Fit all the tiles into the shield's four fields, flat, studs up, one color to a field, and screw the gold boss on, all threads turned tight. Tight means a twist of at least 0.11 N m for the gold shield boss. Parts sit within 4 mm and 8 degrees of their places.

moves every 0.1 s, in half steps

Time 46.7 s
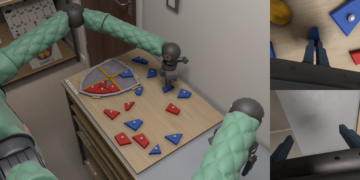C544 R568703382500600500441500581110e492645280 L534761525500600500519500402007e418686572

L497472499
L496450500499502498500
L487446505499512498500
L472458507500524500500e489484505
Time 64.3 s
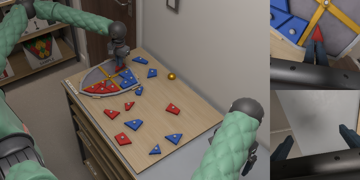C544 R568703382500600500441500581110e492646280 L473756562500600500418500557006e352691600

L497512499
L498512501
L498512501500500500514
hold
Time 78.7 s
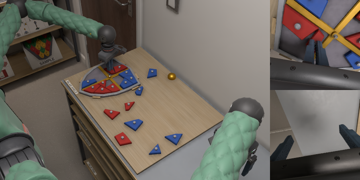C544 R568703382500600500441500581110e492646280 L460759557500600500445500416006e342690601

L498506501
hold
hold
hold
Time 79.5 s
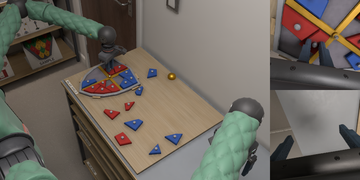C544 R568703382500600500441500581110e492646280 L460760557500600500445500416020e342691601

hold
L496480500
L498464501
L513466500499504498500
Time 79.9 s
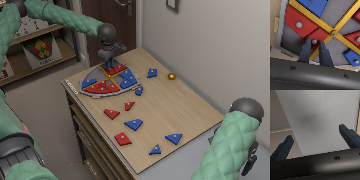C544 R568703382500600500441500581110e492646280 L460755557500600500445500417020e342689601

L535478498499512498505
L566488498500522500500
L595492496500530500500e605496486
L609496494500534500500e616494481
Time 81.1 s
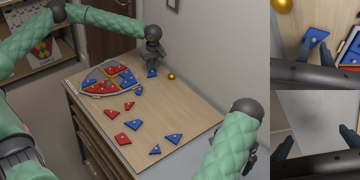C544 R568704382500600500441500581110e492645280 L516756554500600500407500462025e393689588

L503500501502502499500
hold
hold
L498510501
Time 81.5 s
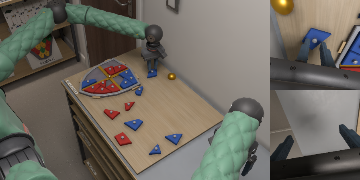C544 R568703382500600500441500581110e492645279 L516756554500600500407500463025e394690588

L498522501
L496522502
L496514502499502498475
L497504499
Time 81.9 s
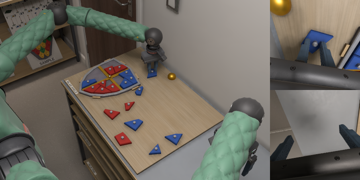C544 R568703382500600500441500581110e492645280 L516761555500600500407500463016e394692588

L497500499500500500500
hold
hold
hold
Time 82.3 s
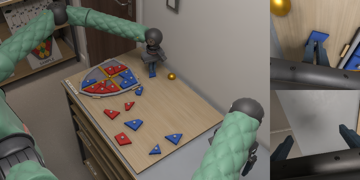C544 R568703382500600500441500581110e492645279 L516761554500600500407500463007e394692588

L498492501
L497472499
L495450498500498500500
L479448495500492500500
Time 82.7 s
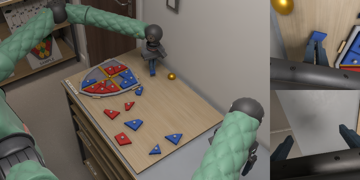C544 R568703382500600500441500581110e492645280 L516754554500600500408500462005e394690588

L461460489500482500500
L429474480500464500500
L402484471500450500500e434486525
L387492468498442501500e426490527
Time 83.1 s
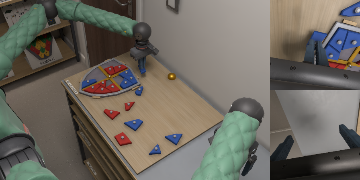C544 R568703382500600500441500581110e492646280 L499750549501600501423501437005e382686592

L383494465498440501500e425498525
L388500465498444501500e430498520
L391506466498444501500
L419506474498458501500
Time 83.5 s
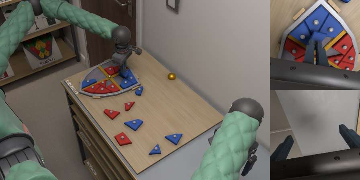C544 R568703382500600500441500581110e492646280 L476750542501600500454501411006e364684597

L447510484499472503500
L473520491499486503500
L490524498500496500500
L496516500
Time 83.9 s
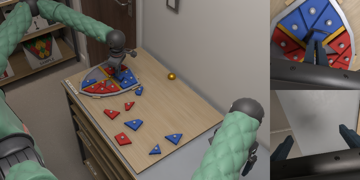C544 R568703382500600500441500581110e492645280 L472755541500600500462500407006e360686599

hold
hold
hold
L499500498
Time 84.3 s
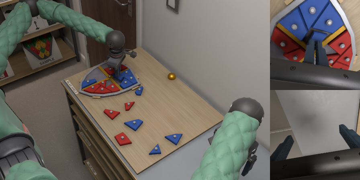C544 R568703382500600500441500581110e492645280 L471755541500600500462500407006e360687599

L499506498500502500500
L499510498
L497514499
L497514499
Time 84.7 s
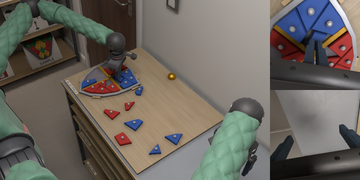C544 R568703382500600500441500581110e492645280 L472758540500600500461500408006e360688599

L496512502500500500514
hold
L498500501
hold
hold
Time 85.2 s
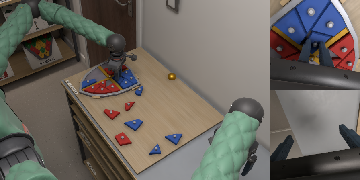C544 R568703382500600500441500581110e492645280 L472759540500600500461500408020e361689599

hold
L496480500
L496464497
L503466483e520484494
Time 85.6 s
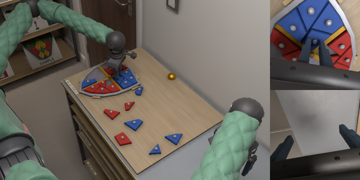C544 R568703382500600500441500581110e492645280 L472755540500600500461500408020e360687599

L510478463500504500505e536484491
L521486431500508500500
L530490401500510500500
L534494391500510500500
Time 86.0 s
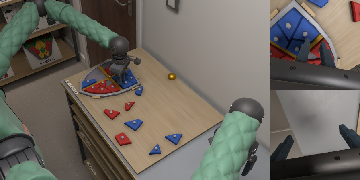C544 R568703382500600500441500581110e492646280 L477753523500600500456500410025e372684595

L531498390499512498500e596496469
L531502390499512498500e600496462
L530506392500510500500e599502461
L522514419500508500500e580510463
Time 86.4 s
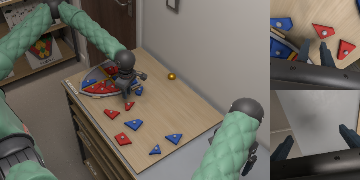C544 R568703382500600500441500581110e492645280 L484754500500600501449500414025e392683588

L514516448
L504510478497502499500
hold
hold
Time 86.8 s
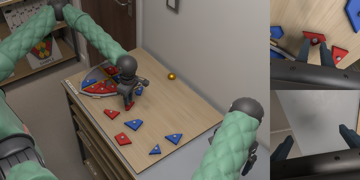C544 R568703382500600500441500581110e492645280 L486756496500600500448500415025e398684585

L498498501
hold
hold
L497510499
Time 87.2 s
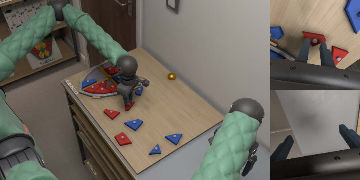C544 R568703382500600500441500581110e492645280 L486756496500600500448500415025e398684585

L497520499
L496522500
L498514501500500500475
L498508501
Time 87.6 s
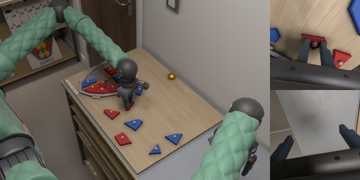C544 R568703382500600500441500581110e492645280 L486761496500600500448500415016e398687585

hold
hold
hold
hold
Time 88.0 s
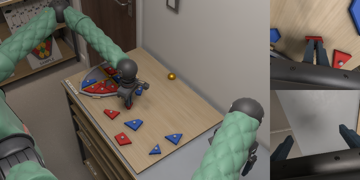C544 R568703382500600500441500581110e492645280 L486761496500600500448500415007e398687585

L497494499
L497472499
L496450500
L492450506500510500500
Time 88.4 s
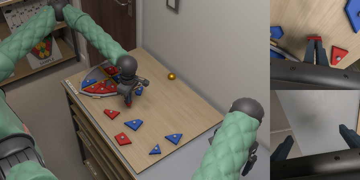C544 R568703382500600500441500581110e492645280 L486755496500600500447500415006e398685585

L488458513500524500500
L482474523500546500500
L476484532500564500500e472502515
L474492536500570500500e466504517
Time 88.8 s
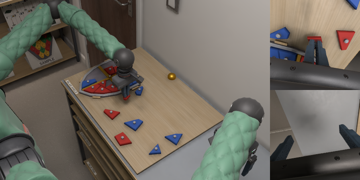C544 R568703382500600500441500581110e492645280 L482750501500600500419500441006e392683588

L472496537500572500500e464510518
L472498537500574500500e466518517
L472498537500574500500e465512516
L474498536500572500500
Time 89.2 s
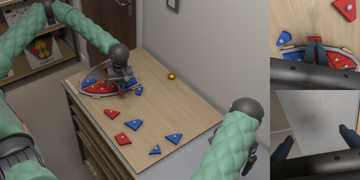C544 R568703382500600500441500581110e492645280 L476750509500600500400500491006e383684592

L474498536500574500500
L474496536500572500500
L472496537500574500500
L472498537500572500500e465508511
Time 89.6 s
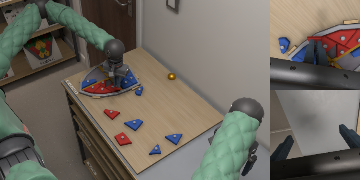C544 R568703382500600500441500581110e492645280 L471750517500600500410500544006e374687595

L474498536500572500500e465508511
L474498536502574499500e463512512
L472498537502574499500e464510509
L472498537501572502500e468508507
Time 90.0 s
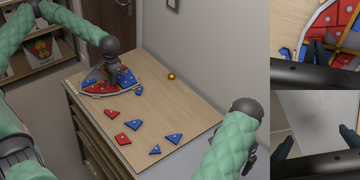C544 R568703382500600500441500581110e492645280 L466750525500600500447500585006e364688598

L472498537501574502500e464514509
L474500536500574500500e465510507
L474504533500568500500
L480506526500552500500
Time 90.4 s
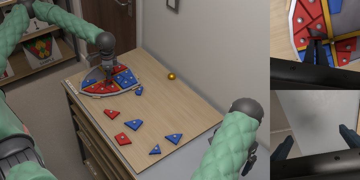C544 R568703382500600500441500581110e492646280 L461751532500600500496500600006e355690600

L488508515500534500500
L493518508500518500500
L495524503
hold
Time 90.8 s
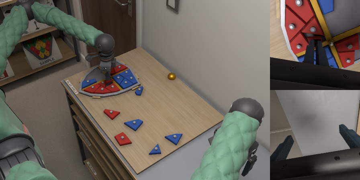C544 R568703382500600500441500581110e492646280 L459755534500600500507500600006e352693600

L498502501
hold
hold
L498502501500502500500
L500506500500506500500
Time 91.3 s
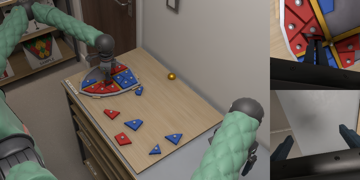C544 R568703382500600500441500581110e492646280 L460755534500600500508500600006e353693600

L500510500
L497514499
L496514500
L498510501500500500514
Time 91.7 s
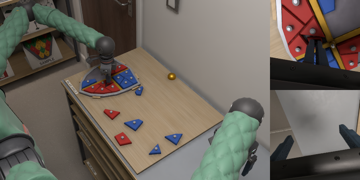C544 R568703382500600500441500581110e492646280 L460759534500600500510500600006e353695600

L498504501
hold
hold
hold
hold
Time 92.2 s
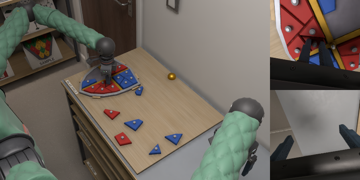C544 R568703382500600500441500581110e492646280 L460759534500600500510500600020e353695600

L497480499
L499464498e508480498
L509466486
L525478469499500498505
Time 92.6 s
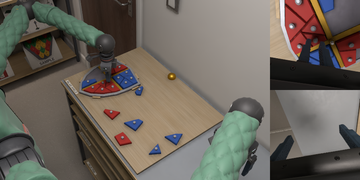C544 R568703382500600500441500581110e492646280 L461754533500600500510500600020e355692600

L550488443
L570492422500502500500
L580496410e632492464
L578496411
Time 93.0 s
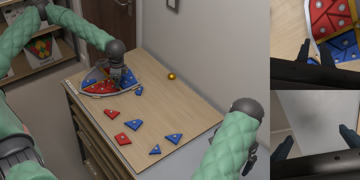C544 R568704382500600500441500581110e492646280 L475753518500600500511500599025e375690595

L579496408499502498500
L577496409
L577496409e615500443
L575498410500502500500e615496434
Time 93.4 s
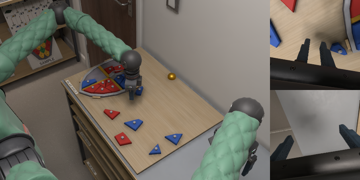C544 R568703382500600500441500581110e492645280 L492753497500600500511500599025e401689584

L576498412
L579498408499502498500
L580496410
L578496411501502497500
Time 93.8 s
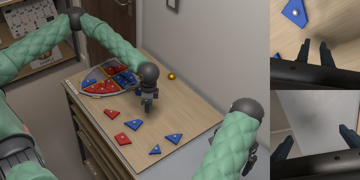C544 R568703382500600500441500581110e492645280 L510753478499600500513500599025e423690569

L578498411
L576498412499502498500e589508407
L576500412499502498500e582510406
L574504417e575510405
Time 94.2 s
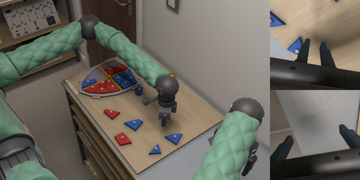C544 R568703382500600500441500581110e492645280 L527753458499600500514500599025e441690550

L557512435
L535514459
L514510484
hold
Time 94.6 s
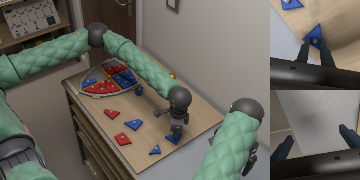C544 R568703382500600500441500581110e492645280 L536756448500600500514500599025e449692539

L496496502
hold
L499498498500502500500
hold
